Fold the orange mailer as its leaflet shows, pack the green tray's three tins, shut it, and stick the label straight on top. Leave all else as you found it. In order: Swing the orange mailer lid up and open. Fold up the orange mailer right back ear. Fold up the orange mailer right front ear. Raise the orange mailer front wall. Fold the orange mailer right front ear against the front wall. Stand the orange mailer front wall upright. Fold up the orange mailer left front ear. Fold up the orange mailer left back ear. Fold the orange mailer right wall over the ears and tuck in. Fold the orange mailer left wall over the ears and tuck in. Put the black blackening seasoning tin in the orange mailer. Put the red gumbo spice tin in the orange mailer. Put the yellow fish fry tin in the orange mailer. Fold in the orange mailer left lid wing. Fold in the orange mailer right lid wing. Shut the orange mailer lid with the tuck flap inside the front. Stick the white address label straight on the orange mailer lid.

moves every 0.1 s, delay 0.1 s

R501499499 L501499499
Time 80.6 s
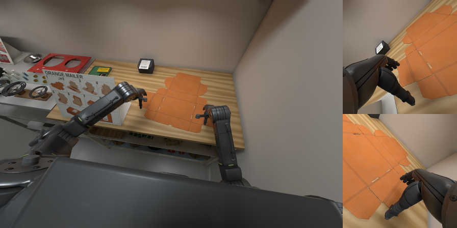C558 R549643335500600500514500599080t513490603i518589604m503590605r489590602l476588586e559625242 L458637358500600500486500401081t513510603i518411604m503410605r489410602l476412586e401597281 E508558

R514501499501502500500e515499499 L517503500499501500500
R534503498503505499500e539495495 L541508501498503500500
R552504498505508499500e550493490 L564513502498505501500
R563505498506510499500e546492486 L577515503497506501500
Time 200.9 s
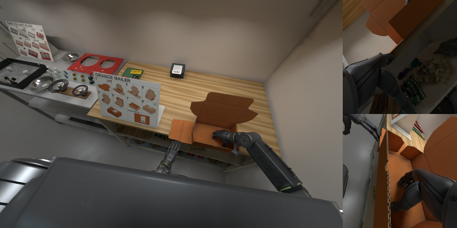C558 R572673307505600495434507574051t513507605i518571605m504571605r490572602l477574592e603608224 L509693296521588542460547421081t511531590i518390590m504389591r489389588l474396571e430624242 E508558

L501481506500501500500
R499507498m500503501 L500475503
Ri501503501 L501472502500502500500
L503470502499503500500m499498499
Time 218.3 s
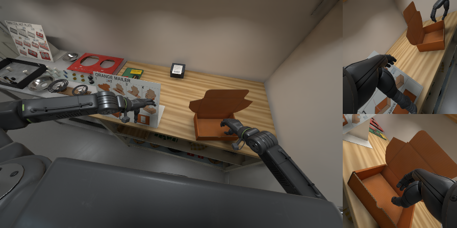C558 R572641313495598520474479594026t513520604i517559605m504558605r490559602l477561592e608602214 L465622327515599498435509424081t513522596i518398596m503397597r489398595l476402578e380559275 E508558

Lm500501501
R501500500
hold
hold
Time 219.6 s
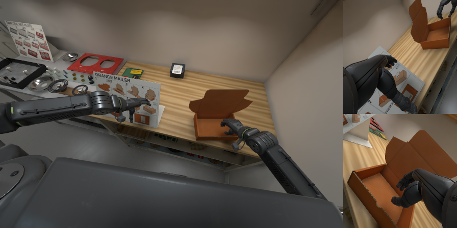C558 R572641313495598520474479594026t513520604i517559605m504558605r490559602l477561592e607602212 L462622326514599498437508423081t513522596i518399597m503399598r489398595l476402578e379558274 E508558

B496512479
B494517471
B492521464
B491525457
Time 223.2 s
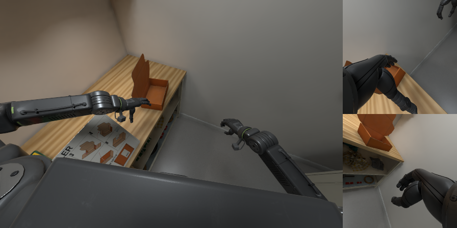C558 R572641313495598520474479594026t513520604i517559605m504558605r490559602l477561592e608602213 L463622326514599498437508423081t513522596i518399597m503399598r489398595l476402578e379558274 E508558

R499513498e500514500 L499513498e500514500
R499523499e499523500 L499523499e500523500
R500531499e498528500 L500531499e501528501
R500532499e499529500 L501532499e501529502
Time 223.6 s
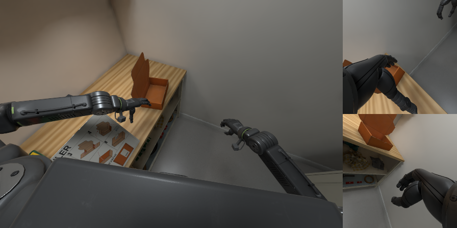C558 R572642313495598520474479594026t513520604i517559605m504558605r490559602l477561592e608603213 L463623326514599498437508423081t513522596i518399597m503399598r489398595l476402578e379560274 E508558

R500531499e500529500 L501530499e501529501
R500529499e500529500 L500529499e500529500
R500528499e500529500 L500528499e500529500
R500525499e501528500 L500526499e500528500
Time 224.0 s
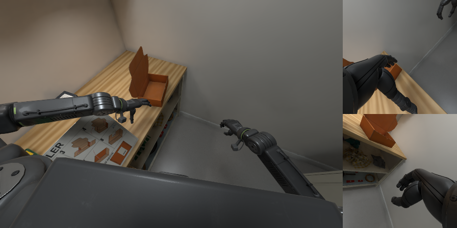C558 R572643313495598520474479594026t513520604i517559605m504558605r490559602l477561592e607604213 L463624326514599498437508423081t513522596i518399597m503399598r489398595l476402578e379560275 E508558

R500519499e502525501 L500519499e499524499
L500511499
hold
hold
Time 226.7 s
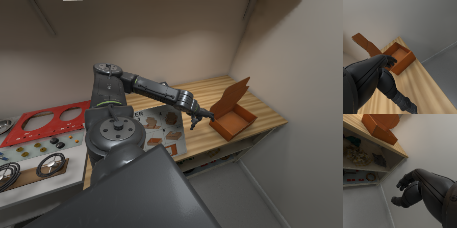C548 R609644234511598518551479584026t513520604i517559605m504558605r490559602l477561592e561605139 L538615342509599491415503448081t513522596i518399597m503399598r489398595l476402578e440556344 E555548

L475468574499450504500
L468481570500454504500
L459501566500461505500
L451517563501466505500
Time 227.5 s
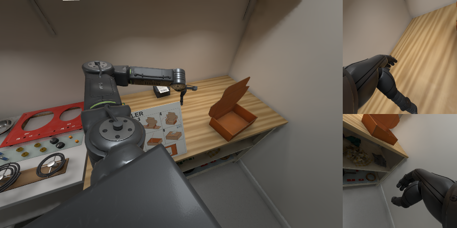C548 R609644234511598518551479584026t513520604i517559605m504558605r490559602l477561592e561605139 L514614386505600496486497401081t513522596i518399597m503399598r489398595l476402578e436555342 E555548

L430537528502473504500
L425537513503474503500
Re500500499 L420537501504474502500e475494484
L418536495505474501500
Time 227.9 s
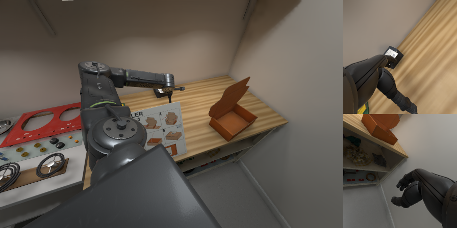C548 R609645233511598517551479584026t513520604i517559605m504558605r490559602l477561592e561605138 L492627395502600498516498401081t513522596i518399597m503399598r489398595l476402578e431553338 E555548

L418535492504474501500
L418533490504476501500
L417526489
L414519486501494501500
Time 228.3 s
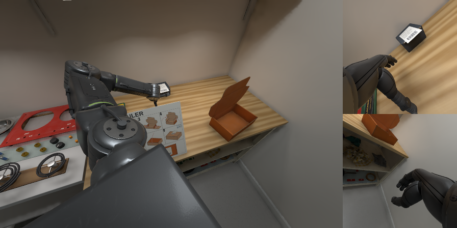C548 R609644233511598517551479584026t513520604i517559605m504558605r490559602l477561592e561605139 L466638393501600503542503409081t513522596i518399597m503399598r489398595l476402578e424551333 E555548

L412511484500502501500
L412506482499507501500e472478467
L412504482499510501500e474480466
L415505483499511501500e478486469
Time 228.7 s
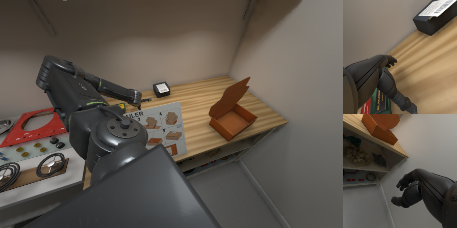C548 R609644234511598518551479584026t513520604i517559605m504558605r490559602l477561592e561605139 L434643389500600503540503408081t513522596i518399597m503399598r489398595l476402578e415544323 E555548

L428512484499509501500
L445519487499507501500
L467517492
hold
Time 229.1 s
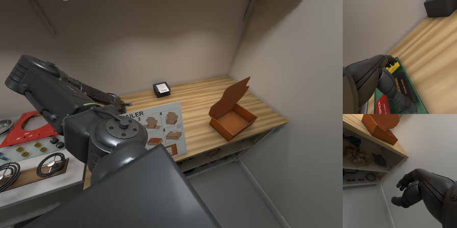C548 R609644234511598518551479584026t513520604i517559605m504558605r490559602l477561592e561605139 L416647385500600503531503405081t513522596i518399597m503399598r489398595l476402578e411544318 E555548

hold
hold
hold
hold
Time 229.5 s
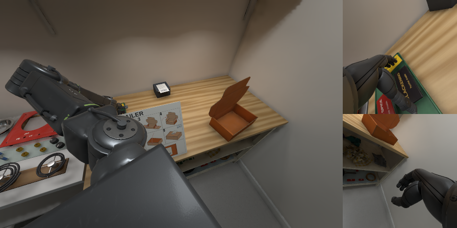C548 R609644234511598517551479584026t513520604i517559605m504558605r490559602l477561592e561605139 L413648384499600502531502405081t513522596i518399597m503399598r489398595l476402578e411545317 E555548

hold
hold
L502499500
hold
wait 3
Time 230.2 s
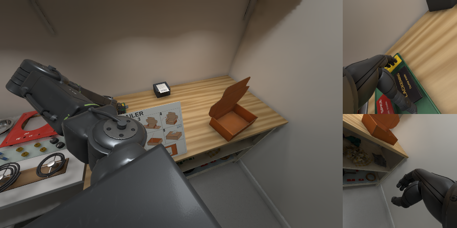C548 R609644234511598517551479584026t513520604i517559605m504558605r490559602l477561592e561605139 L414648384499600502531502405081t513522596i518399597m503399598r489398595l476402578e411545318 E555548

L499509498
L497519496
L497524496
L498522498
L500514499
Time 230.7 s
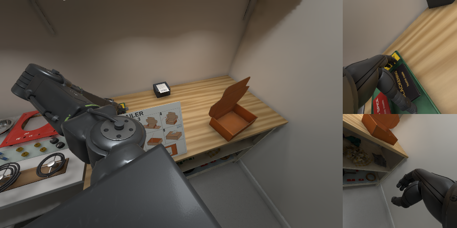C548 R609644234511598517551479584026t513520604i517559605m504558605r490559602l477561592e561605139 L413654384499600502531502405081t513522596i518399597m503399598r489398595l476402578e411550318 E555548

L500507499
hold
hold
hold
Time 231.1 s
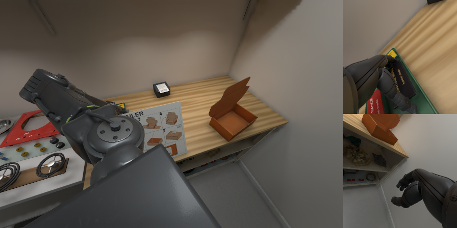C548 R609644234511598517551479584026t513520604i517559605m504558605r490559602l477561592e561605139 L413657384499600502531502405081t513523596i518399597m503399598r489398595l476402578e411552319 E555548

hold
Lt499500500
hold
L500500498
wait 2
L500500499
Lt500499500
hold
Lt500498502i500504503m500503502r500502502l500502502
Lt500492505i500510506m500509505r500507505l500508506
Lt500488507i500514507m500513507r500511507l500511508
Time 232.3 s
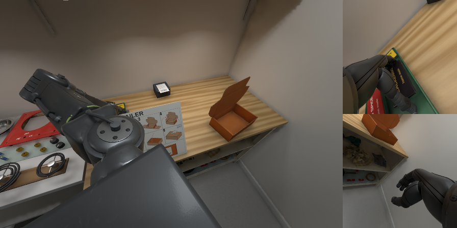C548 R609644234511598518551479584026t513520604i517559605m504558605r490559602l477561592e561605139 L413657384499600502531502405081t513522597i518402600m503399599r489401597l476405580e411552319 E555548

Li500504502m500514506r500512505l500510507
Lt500499500i500500499m500515504r500512503l500508505
Lt500497501i500504502m500505501r501500500l500502501
Lt499481507i500509504m500505501r501498500
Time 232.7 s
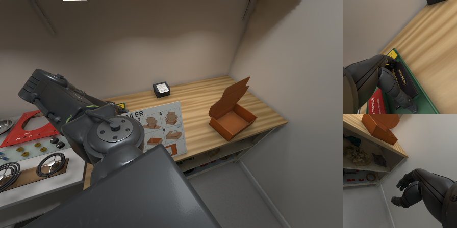C548 R609644234511598518551479584026t513520604i517559605m504558605r490559602l477561592e561605139 L412656384499600503531504405081t514521598i518405601m503403602r489409601l477416588e411552319 E555548

Lt499473508i500512504m500508501r501505502
Lt500468508i500515504m500510502r500503501
Li500516505m500508502r500504501
hold
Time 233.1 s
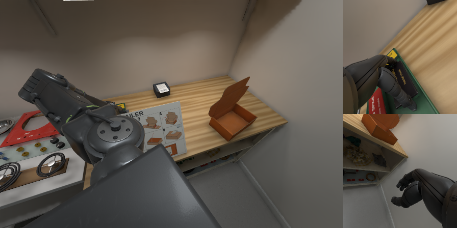C548 R609645234511598518551479584026t513520604i517559605m504558605r490559602l477561592e561605139 L412656384499600503531503405081t513517600i518405602m503406602r490407601l476414586e411552319 E555548

Li499516505
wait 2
L500501501t501472507i500517505
L499488501
L501473501500499500500
L512464503501497500500
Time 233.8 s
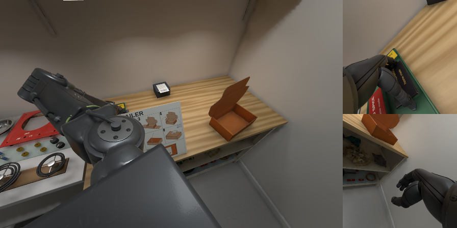C548 R609644234511598517551479584026t513520604i517559605m504558605r490559602l477561592e561605139 L413655383499600502531502405081t514517600i518405602m503407603r490407601l476414586e411549318 E555548

L528464506503495499500t500473506m500505501r500505502
L550474511504491498500
L567484517506487497500
L579493520506485497500t499474506i499518505r500507502
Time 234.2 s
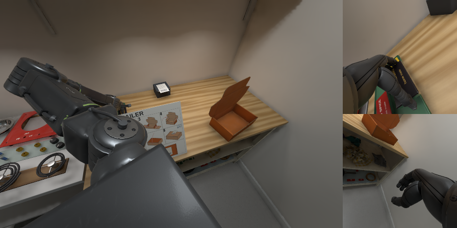C548 R609644234511598518551479584026t513520604i517559605m504558605r490559602l477561592e561605139 L422644386500600505537505407081t514517601i518405602m503407603r490407601l476414586e412544320 E555548

L584496522507483497500
L586496521507483497500
L586493519506485498500
L586485515502497499500
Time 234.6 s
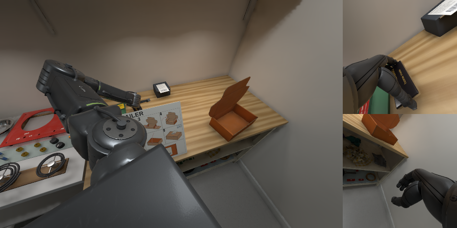C548 R609644233511598517551480584026t513520604i517559605m504558605r490559602l477561592e561605138 L449643393501599513554510417081t514517601i517406602m503407603r489408601l476414586e422552331 E555548

L584478510497510500500
L583471507493520500500t498475506
L582467505491525501500
L582465505491527501500
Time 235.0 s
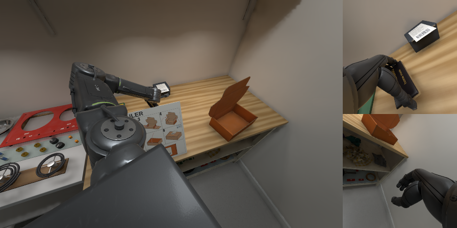C548 R609644233511598517551480584026t513520604i517559605m504558605r490559602l477561592e561605138 L476636397502600509546507412081t514517600i517406602m503407603r489408601l476414586e431555339 E555548

L580465502491527501500
L576463493493528500500
L570460481495530499500
L562457465498532498500
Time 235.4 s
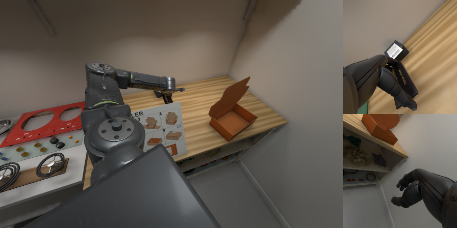C548 R609644233511598517551480584026t513520604i517559605m504558605r490559602l477561592e561605138 L504624396502600498513498401081t513517600i517406602m503407603r489408601l476414586e439556343 E555548

L555456452500534497500
L550458443501534496500
L548463438501534496500
L545478433500530496500t498476506i500518505r501507502
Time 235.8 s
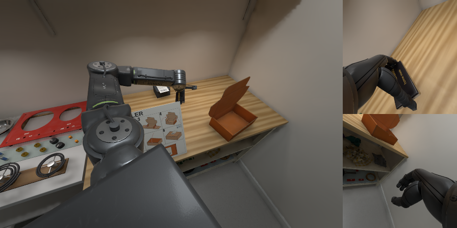C548 R609644233511598517551479584026t513520604i517559605m504558605r490559602l477561592e561605138 L520612383504600498481498402081t513517600i517406602m503407603r489408601l476414586e440555344 E555548

L543494429498526497500e514500507
L541507425497522497500e522502510
L539514423496521498500e530505512
L538517423496520498500e535507513
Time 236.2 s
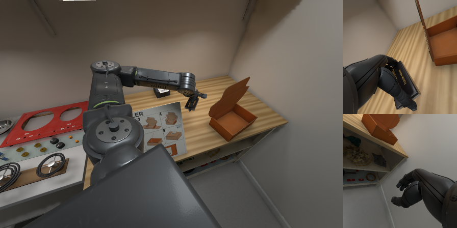C548 R609645234511598518551479584026t513520604i517559605m504558605r490559602l477561592e561605139 L534610360506600495453498412081t513518600i517406602m503407603r490408601l476414586e446557347 E555548

L540518428496520498500e542510513
L546519447497518498500e550511512
L553520470499516499500e556511510
L562521498502513500500e560512507
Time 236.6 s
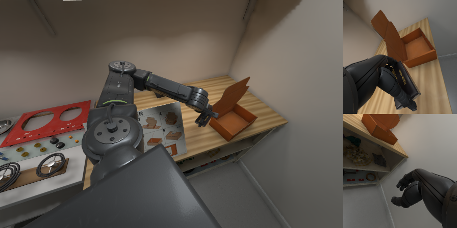C548 R609645234511598517551479584026t513520604i517559605m504558605r490559602l477561592e561605139 L548616340506599490435497424081t513518600i517406602m503407603r490408601l476414586e461559351 E555548

L569522519504512500500e564511503
L574522532505511500500e564511499
L575521538505510500500t499477506r500507502e565509495
L575520540506510500500
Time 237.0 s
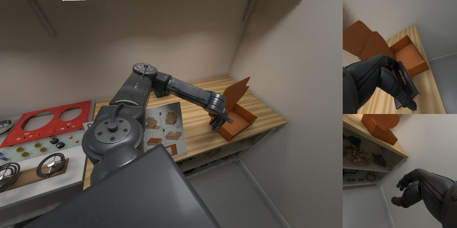C548 R608645233511598517551480584026t513520604i517559605m504558605r490559602l477561592e560605138 L570623345504600493425498434081t513518600i517406602m503407603r490408601l476414586e481562351 E555548

L575520540506509500500
L575520541507509500500
L571519539506509500500
L551513528505506499500
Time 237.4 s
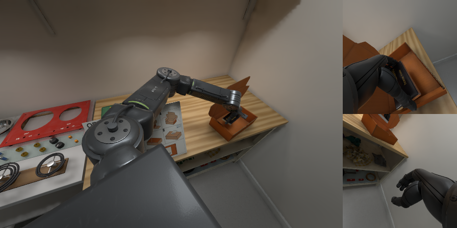C548 R608644233511598517551480584026t513520604i517559605m504558605r490559602l477561592e560605138 L594629358501600498418500442081t513518600i517407602m503408603r489409602l476414586e504566344 E555548

L528507516
L510502507503501498500
L501500503
hold
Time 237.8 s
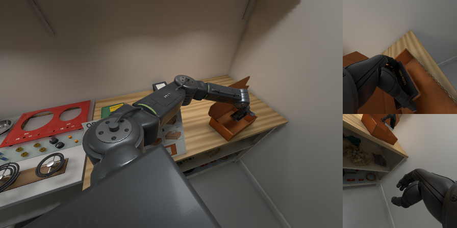C548 R608644233511598518551479584026t513520604i517559605m504558605r490559602l477561592e560605138 L604632363501600501416502446081t513518600i517407602m503408603r489409602l476414586e511568340 E555548

hold
L499521501t500477507e507509493
L499541502e511519486
L499555502e517529480
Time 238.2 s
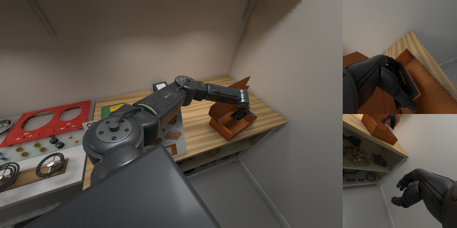C548 R608644233511598518551479584026t513520604i517559605m504558605r490559602l477561592e560605138 L605635364502600502416502446081t513519600i517407602m503408603r489409602l476414586e513571339 E555548

L499557502t500471504i500511503m500507502r500502501l500501501e519533475
L499549501t501478500i500507501m500508502r500501500l500503502e517529476
L498537501t500511497i501494498m500504501r500499499l500498499
Lt500513499i500495499m500502500r500503499l500501500
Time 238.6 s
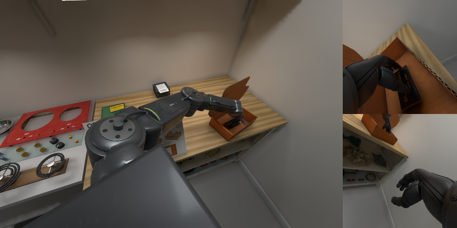C548 R608645233511598518551479584026t513520604i517559605m504558605r490559602l477561592e560605139 L605651365502600501416502446052t512487607i517426607m503417605r490415603l476415588e518579333 E555548

L499499499500500500500t500501500i500501500m500504500l500502501
Lt502492500i500510501m500507500
Lt502493499
hold
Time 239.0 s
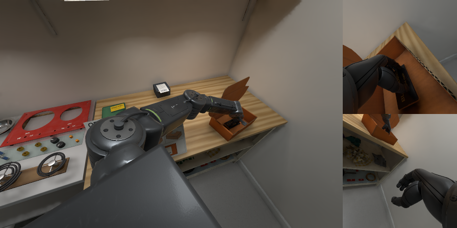C548 R609645234511598518551479584026t513520604i517559605m504558605r490559602l477561592e560605139 L605651365501600500416501446048t512486606i517428607m503423605r490417602l477417588e518578333 E555548

hold
Lt500514498i500498498m500504500r500510500l500509503
Lt500522499i500492498m500498500r500505500l500504502
Lt500523499i500487499m500492500r500497500l500498499
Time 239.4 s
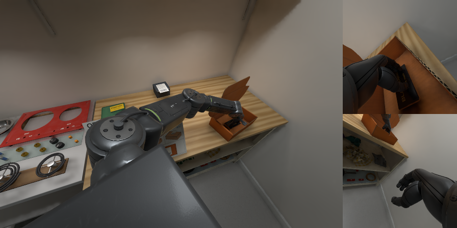C548 R608644233511598518551479584026t513520604i517559605m504558605r490559602l477561592e560605138 L605651364502600501416502446046t513486605i518430606m503426605r490422603l477422590e518578333 E555548

Lt500513500
hold
hold
L498486500t500505499i500495499m500494500r500494500l499494497
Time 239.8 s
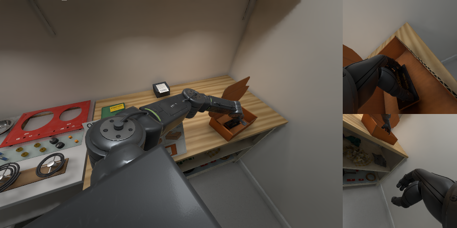C548 R608644233511598518551479584026t513520604i517559605m504558605r490559602l477561592e560605138 L605651364502600501416502446074t513504605i518417606m503417605r490417603l477420590e517578333 E555548

L496465500t500510496i500490496m500489497r500489497l499488493
L488449497t500515493i500485493m500485494r500485494l499485490
L475442491500501499500t498514493i500487493m500487493l500488492
L457449482498501499500r500492495e446468535
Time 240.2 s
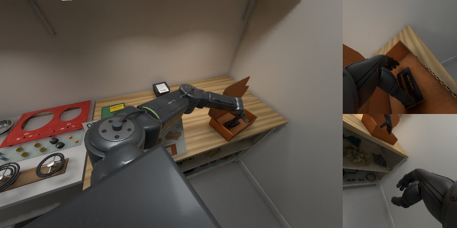C548 R608644233511598518551479584026t513520604i517559605m504558605r490559602l477561592e560605138 L604641364502600501416503446081t513516600i518405601m503404601r490404599l477409583e510571340 E555548

L440460473496502499500t500504498m500496498l500496497e433473533
L428471466494502499500t501501499l500497497e427480527
L421478462493503500500e424485520
L419480461493503500500e423486513
